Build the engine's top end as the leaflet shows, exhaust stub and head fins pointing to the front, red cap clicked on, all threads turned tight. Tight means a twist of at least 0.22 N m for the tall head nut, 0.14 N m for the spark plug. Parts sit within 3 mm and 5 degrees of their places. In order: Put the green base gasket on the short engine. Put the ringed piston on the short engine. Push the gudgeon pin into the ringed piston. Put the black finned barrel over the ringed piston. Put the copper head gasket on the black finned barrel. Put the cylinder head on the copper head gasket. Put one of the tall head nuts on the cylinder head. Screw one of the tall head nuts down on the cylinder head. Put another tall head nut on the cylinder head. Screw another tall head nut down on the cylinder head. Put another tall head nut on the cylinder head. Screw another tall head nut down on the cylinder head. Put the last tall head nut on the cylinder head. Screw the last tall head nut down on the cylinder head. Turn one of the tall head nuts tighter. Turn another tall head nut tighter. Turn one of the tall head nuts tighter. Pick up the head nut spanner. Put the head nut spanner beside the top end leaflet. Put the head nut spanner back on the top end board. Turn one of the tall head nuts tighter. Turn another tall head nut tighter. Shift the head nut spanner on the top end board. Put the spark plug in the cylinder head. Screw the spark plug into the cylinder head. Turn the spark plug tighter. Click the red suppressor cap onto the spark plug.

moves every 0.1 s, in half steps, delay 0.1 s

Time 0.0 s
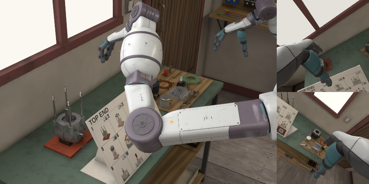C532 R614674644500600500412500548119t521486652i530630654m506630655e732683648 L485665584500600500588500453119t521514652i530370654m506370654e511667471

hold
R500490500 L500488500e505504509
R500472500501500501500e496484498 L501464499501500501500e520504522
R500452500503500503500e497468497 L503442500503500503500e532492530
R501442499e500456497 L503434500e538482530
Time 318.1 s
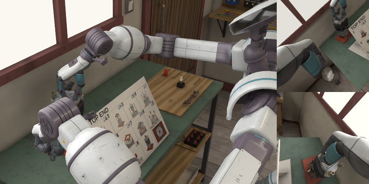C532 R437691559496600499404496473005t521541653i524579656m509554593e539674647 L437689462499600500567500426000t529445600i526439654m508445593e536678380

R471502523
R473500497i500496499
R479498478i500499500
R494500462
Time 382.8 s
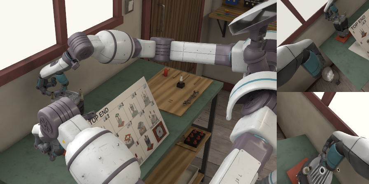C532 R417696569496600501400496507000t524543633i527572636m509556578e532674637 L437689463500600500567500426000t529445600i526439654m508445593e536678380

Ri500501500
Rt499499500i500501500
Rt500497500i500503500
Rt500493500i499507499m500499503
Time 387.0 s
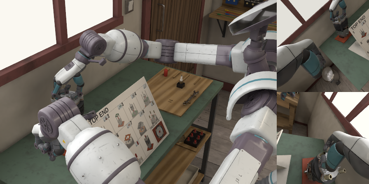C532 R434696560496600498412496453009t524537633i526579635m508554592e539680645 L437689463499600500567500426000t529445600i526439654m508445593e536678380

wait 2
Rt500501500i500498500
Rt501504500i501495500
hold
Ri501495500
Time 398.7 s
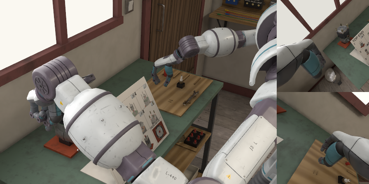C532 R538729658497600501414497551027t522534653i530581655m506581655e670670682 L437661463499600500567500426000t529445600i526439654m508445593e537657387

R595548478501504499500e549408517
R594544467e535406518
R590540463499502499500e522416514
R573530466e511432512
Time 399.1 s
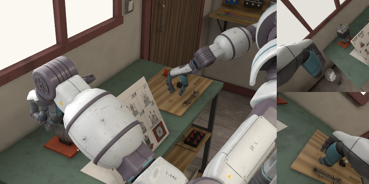C532 R558739653497600502415497553027t522534653i530581655m506581655e682652685 L437661463499600500567500426000t529445600i526439654m508445593e537657387

R552522474e499450510
R528512487e497474506
hold
hold
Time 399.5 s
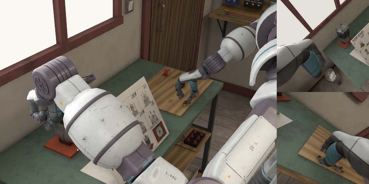C532 R567743649497600501415497553027t522534653i530581655m506581655e683642687 L437661463500600500567500426000t529445600i526439654m508445593e537657387

hold
hold
hold
hold
R500512500
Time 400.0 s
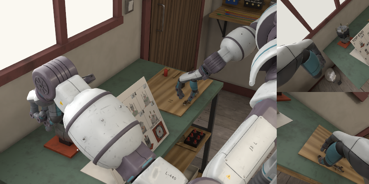C532 R567743649498600501415498553027t522534653i530581655m506581655e683642687 L437661463500600500567500426000t529445600i526439654m508445593e537657387

R501526501501498501500
R501532501
R503528500501498499500
R500518500
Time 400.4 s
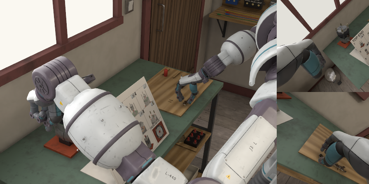C532 R568748649497600501415497552027t522534653i530581655m506581655e685647686 L437661463500600500567500426000t529445600i526439654m508445593e537657387

R500506500
hold
hold
hold
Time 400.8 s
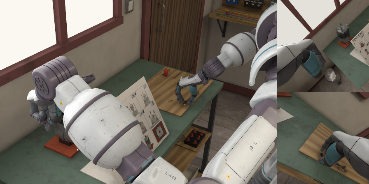C532 R568750649498600502415497552027t522534654i530581655m506581655e686650685 L437661463500600500567500426000t529445600i526439654m508445593e537657387

R499506501
R499510501
R499512501497500500500
R499510501
R500508500499500499500
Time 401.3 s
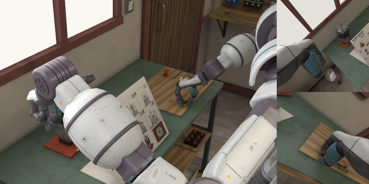C532 R567751649498600501415498552027t522534653i530581655m506581655e686652684 L437661463500600500567500426000t529445600i526439654m508445593e537657387

hold
R500500500
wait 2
R500502500
hold
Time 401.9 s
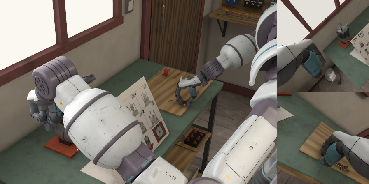C532 R567752649499600501415499552027t522534653i530581655m506581655e686653684 L437661463500600500567500426000t529445600i526439654m508445593e537657387

R500502500
R500502500
R500504500
hold
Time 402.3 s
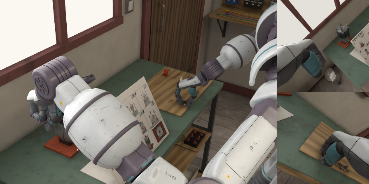C532 R567753649499600501415499552027t522534653i530581655m506581655e686653683 L437661463500600500567500426000t529445600i526439654m508445593e537657387

hold
Rt500503500i500498500m500498500
R500502500t500506500i500495500m500495500
Rm500495500
Rt500505500i500494500m500495500
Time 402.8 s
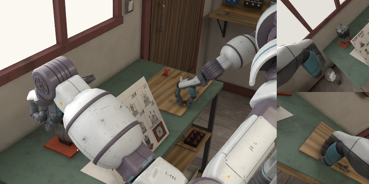C532 R567753649498600501415498552023t522537654i530580655m506580655e687653683 L437661463500600500567500426000t529445600i526439654m508445593e537657387

Rt500506500i500494500m500495500
Ri500494500m500495500
Rt500501500i500498500m500498500
Rt501513496i500492497m500497498
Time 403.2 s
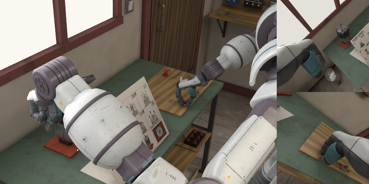C532 R567753649499600500415499552014t522540654i530574655m506574655e686653683 L437661462500600500567500426000t529445600i526439654m508445593e537657387

Rt502525491i499486494m500493496
R500502500t504534486i499480491m501490495
Rt503530487
Rt502527490i500483494m501489496
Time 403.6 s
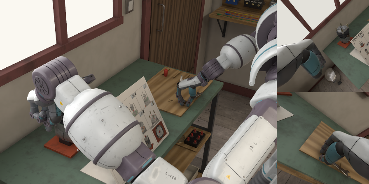C532 R568753649499600500415499552008t522544653i530571654m505573654e686653683 L437661463500600500567500426000t529445600i526439654m508445593e537657387

Rt501519493i500488495m501491496
hold
Ri498488496
Ri498489496
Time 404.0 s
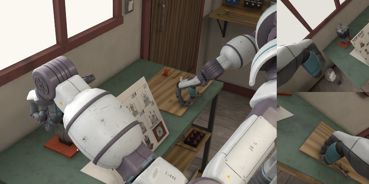C532 R567753649499600501415499552007t522544653i531570654m506574654e686654683 L437661463500600500567500426000t529445600i526439654m508445593e537657387

hold
hold
R500496500
R501490501
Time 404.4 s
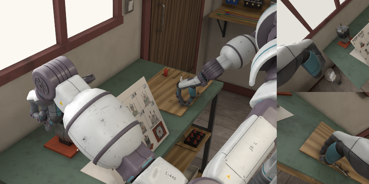C532 R567753649499600501415499552008t522544653i530571654m506574654e686654683 L437661463500600500567500426000t529445600i526439654m508445593e537657387

R500482500
R500478500
R500474500
R500474500
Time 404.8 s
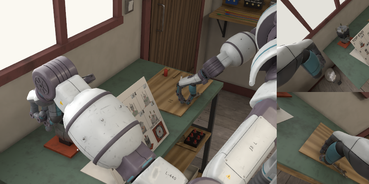C532 R567750649499600501415498552008t522544653i530570654m506574654e686650685 L437661463500600500567500426000t529445600i526439654m508445593e537657387

R499482501
Rt502522492i500488495m501490495
R501498501t502525491i500486494m501489495
Rt503527489i499484493m501488494
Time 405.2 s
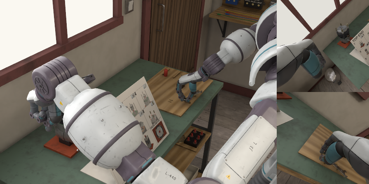C532 R567746649499600500415499552007t522544653i530570654m506574654e684645686 L437661463500600500567500426000t529445600i526439654m508445593e537657387

Rt503529488m501487494
hold
Ri499484494
hold
